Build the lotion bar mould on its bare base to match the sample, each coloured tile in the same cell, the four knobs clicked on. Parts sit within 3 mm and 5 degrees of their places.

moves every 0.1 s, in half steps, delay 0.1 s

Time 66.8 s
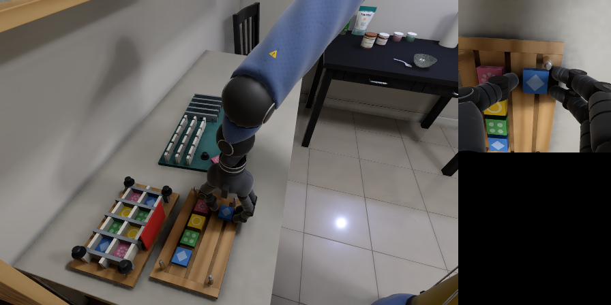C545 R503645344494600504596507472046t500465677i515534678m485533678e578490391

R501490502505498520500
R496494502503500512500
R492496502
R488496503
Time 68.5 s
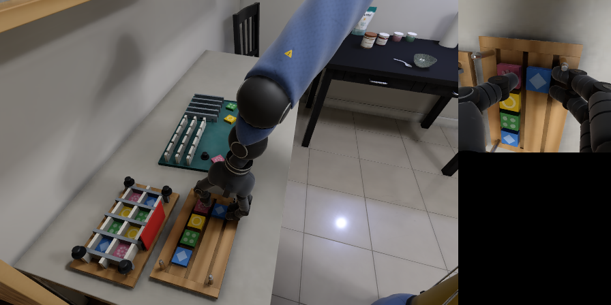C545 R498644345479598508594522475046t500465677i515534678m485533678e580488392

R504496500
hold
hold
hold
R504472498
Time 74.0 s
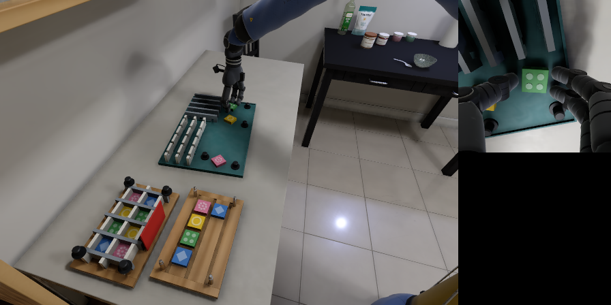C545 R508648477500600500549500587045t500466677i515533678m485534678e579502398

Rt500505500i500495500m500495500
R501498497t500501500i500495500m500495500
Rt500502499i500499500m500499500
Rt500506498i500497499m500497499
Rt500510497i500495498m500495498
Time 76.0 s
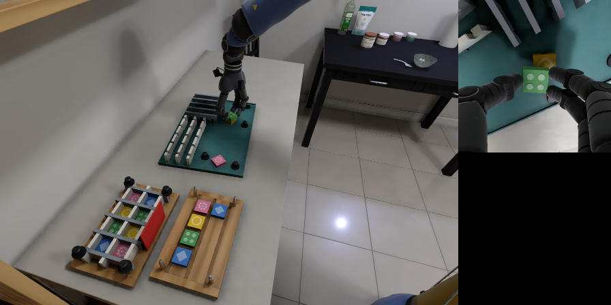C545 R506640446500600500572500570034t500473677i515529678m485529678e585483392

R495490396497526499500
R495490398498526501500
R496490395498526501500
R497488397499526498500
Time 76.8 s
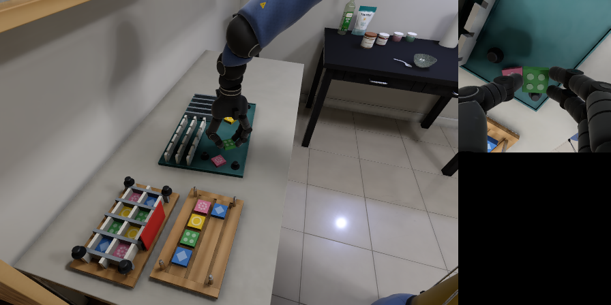C545 R504636400499600501594500535034t500473677i515529678m485529678e590474390

R497490397499526498500e483518502
R496490395499526498500
R495488398500526500500
R495490398500526500500
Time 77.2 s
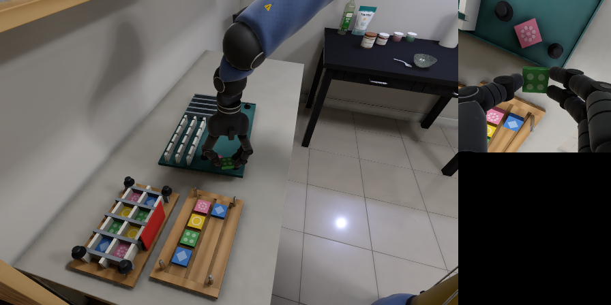C545 R502634377499600501599500515034t500473677i515529678m485529678e589476390

R496490400500526500500
R497490397499526498500
R497488397497528499500
R496490400498526501500
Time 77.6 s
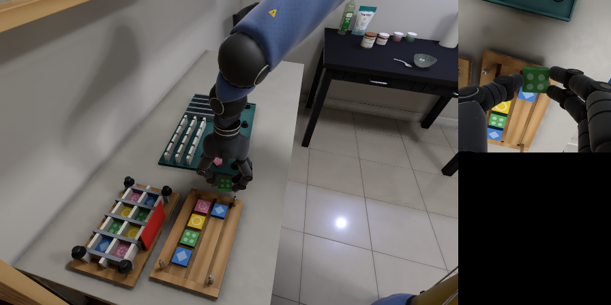C545 R501632352500600501600501491034t500473677i515529678m485529678e582481389

R496490409500524500500
R500494420499520498500
R499506447500514500500
R501514475500506500500
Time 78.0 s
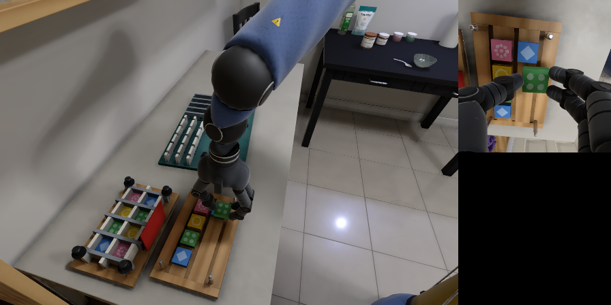C545 R499632333499600501597501474034t500473677i515529678m485529678e575486387

R503510492
hold
R503496501498500501500
hold
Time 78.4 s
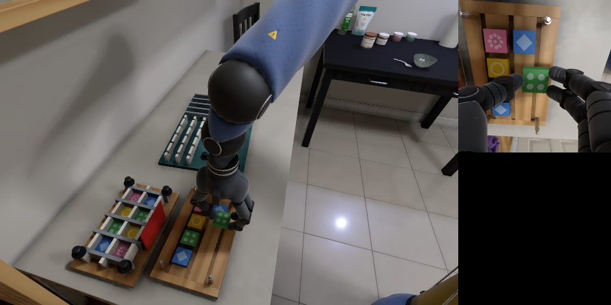C545 R499634331500600501596501473034t500473677i515529678m485529678e574488386

hold
hold
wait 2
R505496502
hold
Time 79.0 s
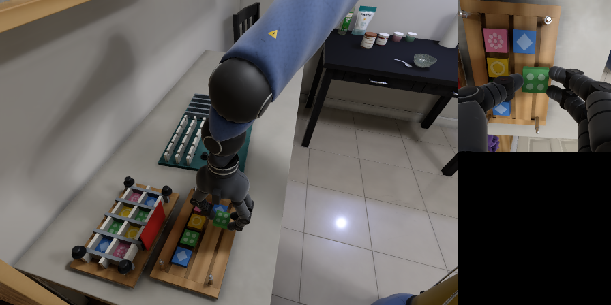C545 R499634331500600501596501473034t500473677i515529678m485529678e575488387

hold
hold
R500512500502500499500
R498528501
R497536499502500499500
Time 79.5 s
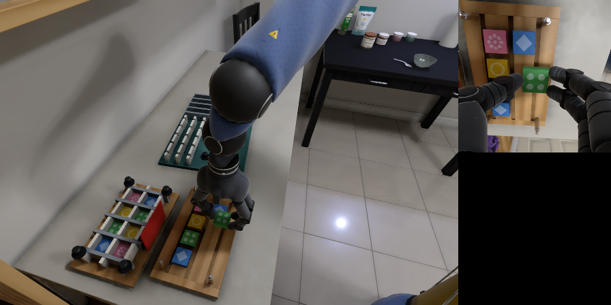C545 R499635331500600501596501473034t500473677i515529678m485529678e574488386

R498536501
R501532502
R504526500
R504510500
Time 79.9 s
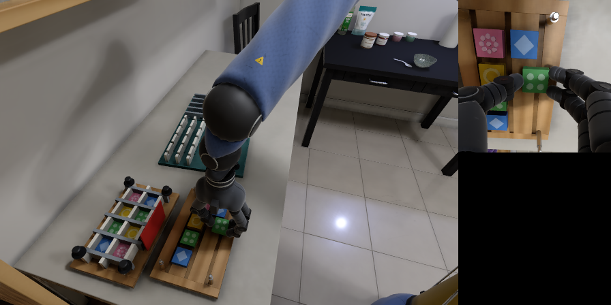C545 R499644332501600502596500473034t500473677i515529678m485529678e570493385

R503500501
hold
hold
R504498498
R504500498t500507498i500494498m500494498
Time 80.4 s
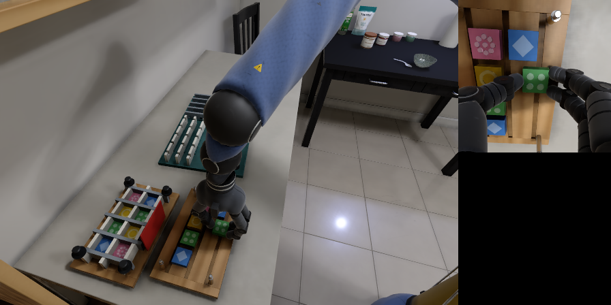C545 R499646332500600502596500473034t500473677i515529678m485529678e569494385

Rt500502500i500498500m500498500
Rt500499500i500501500m500501500
Rt500498500i500502500m500502500
Rt500497500i500503500m500503500
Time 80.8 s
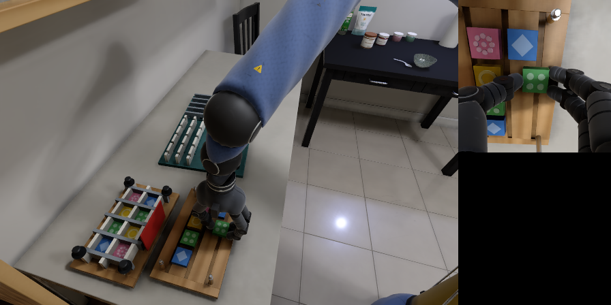C545 R499646331500600502596500473036t500472677i515530678m485530678e569494385

Rt500496500i500504500m500504500
Ri500503500m500504500
Rt500497500i500501500m500504500
Rm500503500
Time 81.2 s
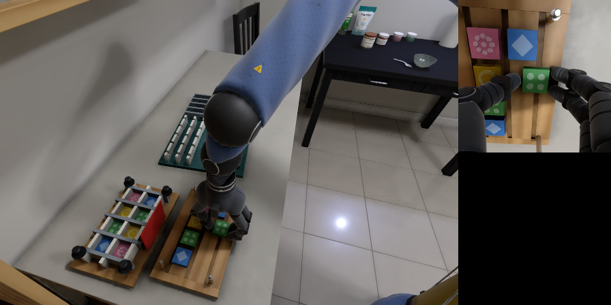C545 R499646331500600502596500473044t500467677i515534678m485534678e569494385

Rm500501500
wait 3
R504494500502498508500
R506490499504498518500
R506488499508500525500
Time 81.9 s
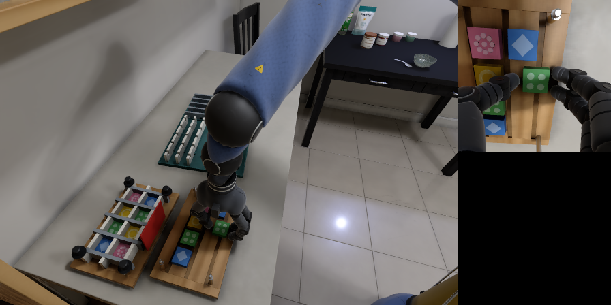C545 R499646331498600502596502473046t500466677i515534678m485535678e570494386

R506488499508500525500t500499500m500499500e516494510
R502492499504500518500m500498500
R496494502502500513500
R493496503
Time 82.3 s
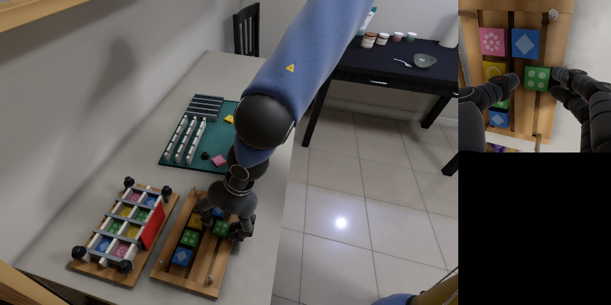C545 R499644331482598507595520474046t500466677i515533678m485535678e573491387

R490496503501500502500
R488496503
R491496504
R495496503
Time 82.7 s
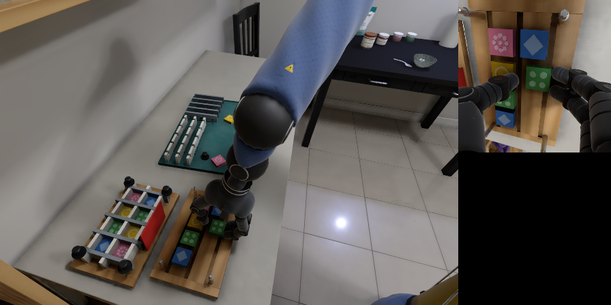C545 R496644332479597508594522474046t500465677i515533678m485533678e573491387

R498496501
hold
hold
R499498503
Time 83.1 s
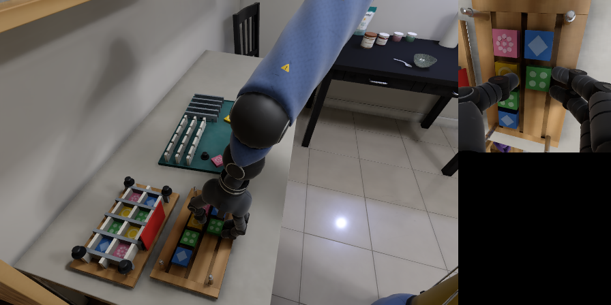C545 R495644332479597508594522474046t500465677i515533678m485533678e573491387

hold
R498496501500502500500
hold
hold
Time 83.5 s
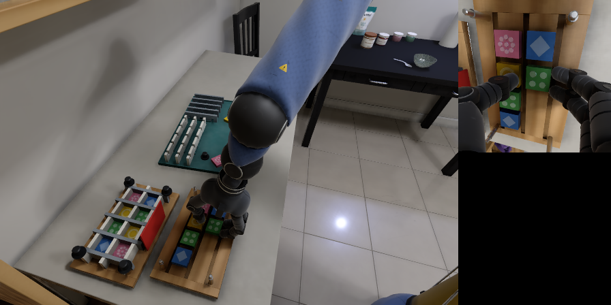C545 R494644333479598508594522474046t500465677i515533678m485533678e573492387

hold
R505472502
R506446508500498500500
R510438526500492500500
R511446546499486498500t500499500i500501500m500501500
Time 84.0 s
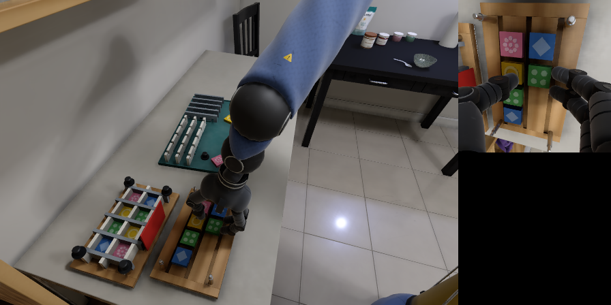C545 R495639334479597508594522474046t500465677i515533678m485533678e576488388

R510466571498480496500
R509490589497476495500
R509502598497472495500
R511504601498472496500
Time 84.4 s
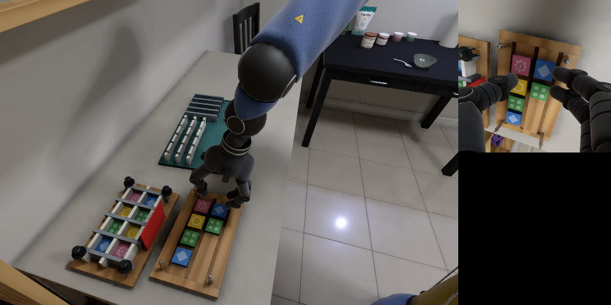C545 R497632351482598503598519491047t500465677i515534678m485534678e589478391

R511502601500472496500
R511502601500472496500
R509504598500472496500
R510504599500472496500
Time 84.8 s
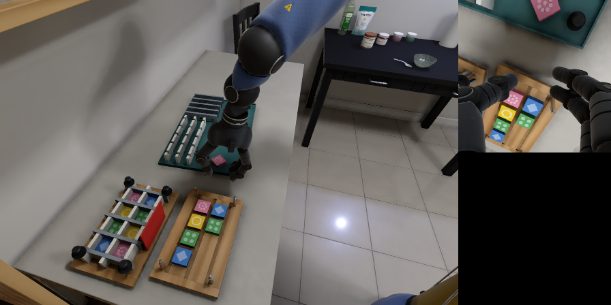C545 R499633370485599499598515510047t500465677i515534678m485534678e594475393

R510504599502472495500e498508505
R510504599503474496500e491512504
R509506598503474496500
R511504597502472495500
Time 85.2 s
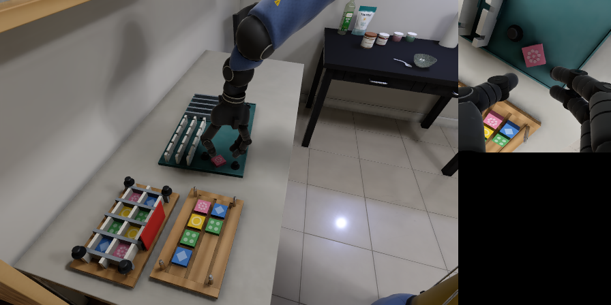C545 R501635393489599497594511531047t500465677i515534678m485534678e596474394

R510504595502472495500
R509504598503472496500
R509504598504474498500
R508504596505474497500
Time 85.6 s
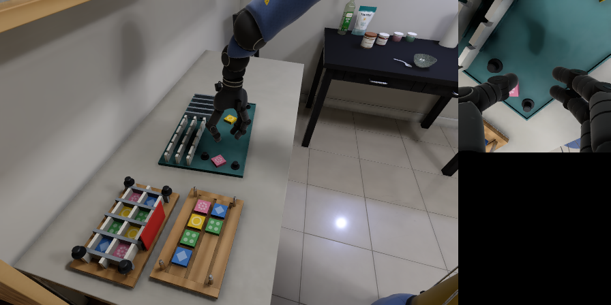C545 R503636415494600496586507551047t500465677i515534678m485534678e592475392

R510506595505472496500
R509506598505472496500
R508504596505474497500e468544507
R510504591505474497500
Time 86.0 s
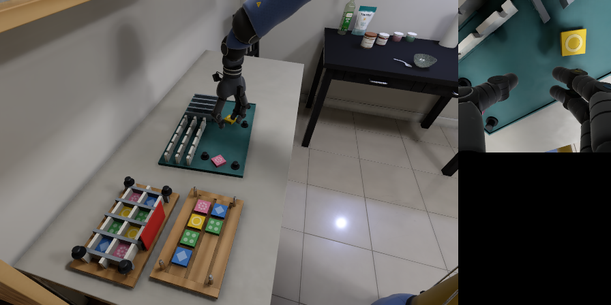C545 R505638440499600498571503570047t500465677i515534678m485534678e585481392

R510502571504480498500
R506500546504486498500
R504498522
hold
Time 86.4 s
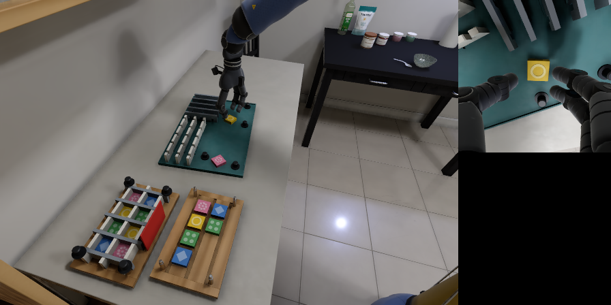C545 R507639454501600500561500580047t500465677i515534678m485534678e582485392

R501496497501500502500
hold
R501500497
R501516497
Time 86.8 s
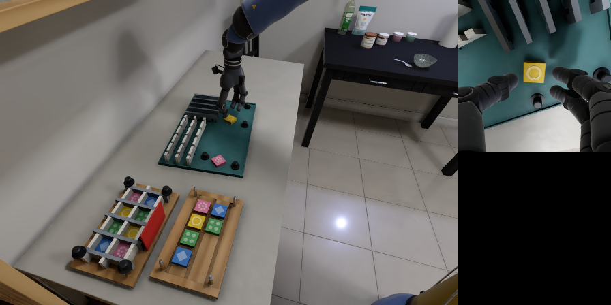C545 R507639455500600500561500580047t500465677i515534678m485534678e582485392

R499532498
R499538498
R502532499
R502516499
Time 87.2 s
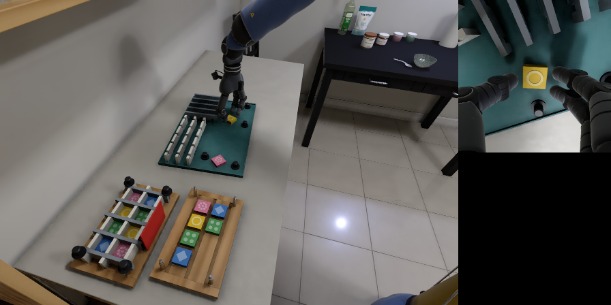C545 R506647455500600500561500580047t500465677i515534678m485534678e580491393

hold
hold
Rt500505499i500496500m500496500
Ri500490500m500490500
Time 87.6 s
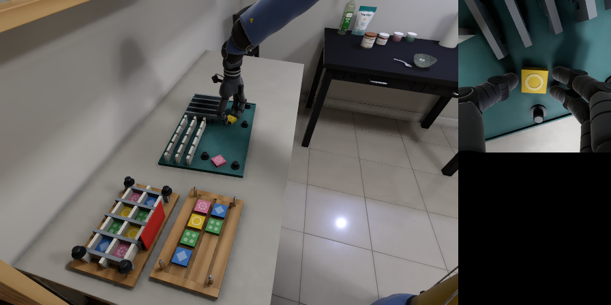C545 R507648455500600500561500580047t500465677i515534678m485534678e580491393

Rt500505500i500495500m500496500
Rt500504500i500495500m500495500
Rt500501500i500499500m500499500
Rt500504499i500497499m500496499
Rt500507498i500494498m500493498
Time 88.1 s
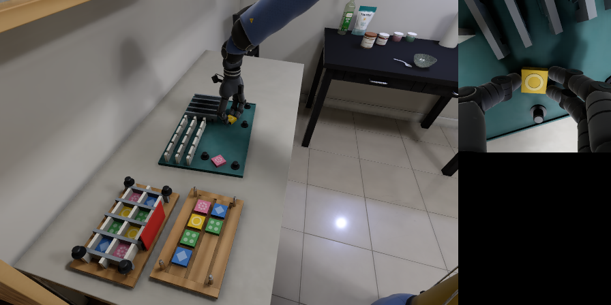C545 R507648455500600500561500580035t500470676i515528678m485527678e580491393

Rt500509497i500493498m500492498
Rt500509497i500493498m500492498
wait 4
R500496496
hold
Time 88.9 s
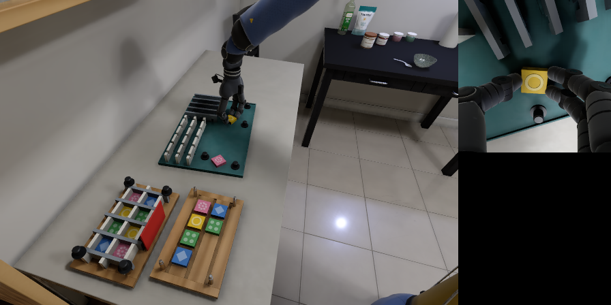C545 R506648455500600500561500580034t500471676i515527677m485527678e580491393

hold
hold
R502482490500502500500
R500468478500506500500
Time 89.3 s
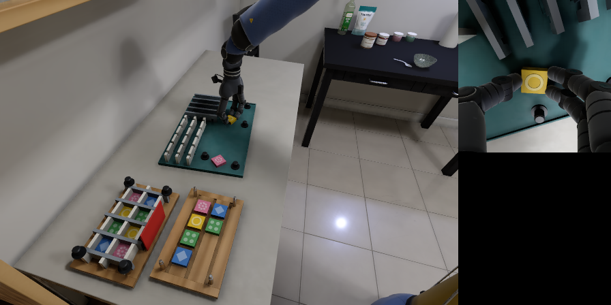C545 R506648454500600500561500579034t500471676i515527677m485527678e580491393

R498468450500512500500
R496480422500518500500
R495484407502524499500e506484495
R494486399500526500500e507488497
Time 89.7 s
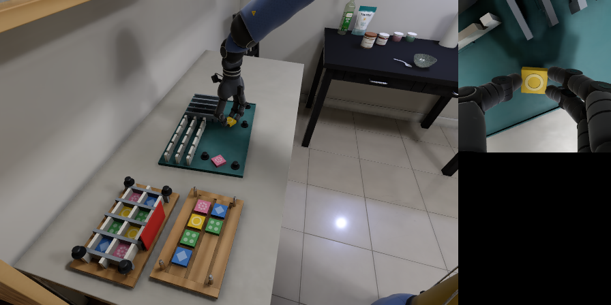C545 R505643441500600501569500572034t500471676i515527677m485527678e582484391

R493486397500526500500e504490494
R495486396499526498500
R495484396497526499500
R495484396497526499500
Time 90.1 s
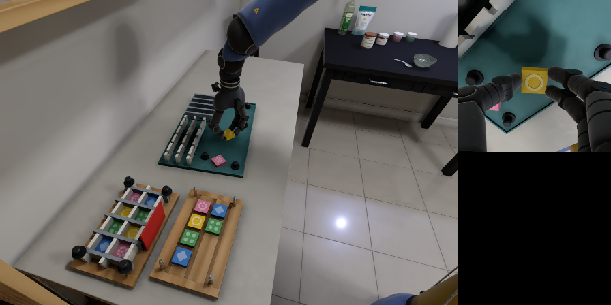C545 R504640418499600501583500556034t500471676i515527677m485527678e586478389

R495484396500526500500
R493484397500526500500
R494484399499526498500
R494484399497526499500
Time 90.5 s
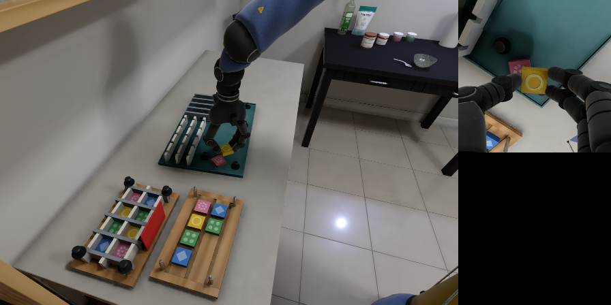C545 R502637395499600501592500538034t500471676i515527677m485527678e587474388

R495486396498526501500e487516504
R495484396500526500500e483518502
R495484398499524498500e477520498
R495486396499524498500
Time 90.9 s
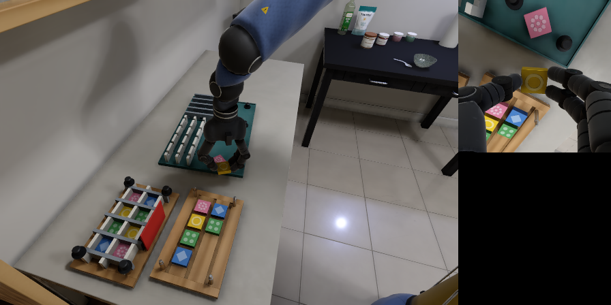C545 R500634373499600501598501519034t500471676i515527677m485527678e586475388

R495486396499526498500
R495486396499526498500
R495484398500526500500
R495484398498526501500
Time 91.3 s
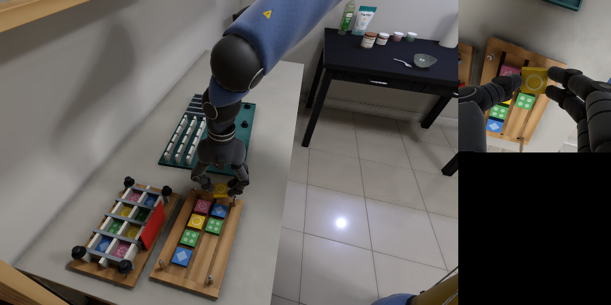C545 R498632350500600501600500499034t500471676i515527677m485527678e581478386

R495484398498526501500
R494486401500524500500
R496492413500522500500
R498502432499518498500
